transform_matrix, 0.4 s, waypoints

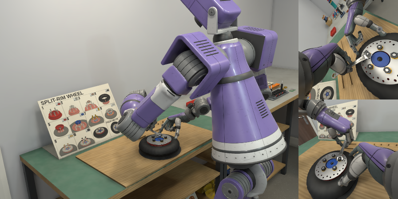R 368 -55 64, 1 65 -76, 100 0 2, 65, tips 18 -10 123, 15 97 126, 6 43 74, -10 40 66. L 457 -14 90, 23 6 -97, -9 100 4, 8, tips 15 -34 124, 23 -57 125, 6 -57 125, -10 -43 55. Base. Camera -591 967 709, 69 -65 -31, -70 -71 -5
right matrix: -0.007 1.000 0.014 0.368 0.759 -0.004 0.651 -0.055 0.651 0.015 -0.759 0.064; gripper: 0.065; thumb: 0.018 -0.010 0.123; index: 0.015 0.097 0.126; middle: 0.006 0.043 0.074; ring: -0.010 0.040 0.066
left matrix: -0.969 -0.090 0.228 0.457 -0.079 0.995 0.056 -0.014 -0.232 0.036 -0.972 0.090; gripper: 0.008; thumb: 0.015 -0.034 0.124; index: 0.023 -0.057 0.125; middle: 0.006 -0.057 0.125; ring: -0.010 -0.043 0.055
base: 0.000 0.000 0.000

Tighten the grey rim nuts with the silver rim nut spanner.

right matrix: 0.005 1.000 0.000 0.367 0.768 -0.004 0.640 -0.056 0.640 -0.003 -0.768 0.051; gripper: 0.062; thumb: 0.010 -0.007 0.123; index: 0.012 0.096 0.126; middle: 0.006 0.043 0.073; ring: -0.010 0.040 0.065
left matrix: -0.969 -0.092 0.227 0.458 -0.082 0.995 0.056 -0.015 -0.231 0.036 -0.972 0.090; gripper: 0.000; thumb: 0.016 -0.055 0.116; index: 0.022 -0.048 0.122; middle: 0.006 -0.050 0.122
